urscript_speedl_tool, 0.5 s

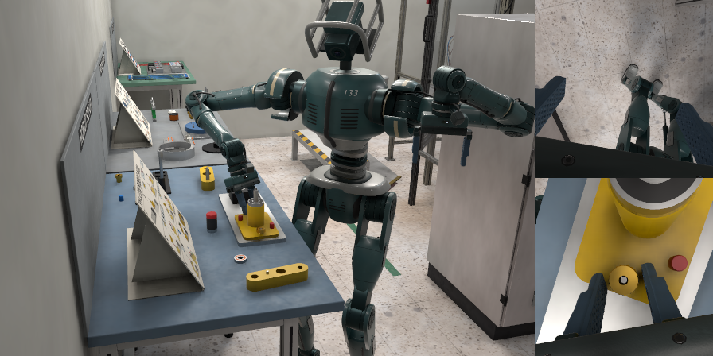R -53 714 1607, 29 91 -30, -72 0 -70, 36. L 448 439 1312, 0 100 0, -98 0 19, 110. Base. Camera 1608, 0 35 94, 100 0 0

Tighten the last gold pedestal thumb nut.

speedl(in_tool([0.006, 0.000, -0.004, 0.00, -0.64, 0.00]), a=5) # right
rq_move(172) # right
speedl(in_tool([0.000, 0.000, 0.000, 0.00, 0.00, 0.00]), a=5) # left
rq_move(0) # left
set_base([0.000, 0.000, 0.000])
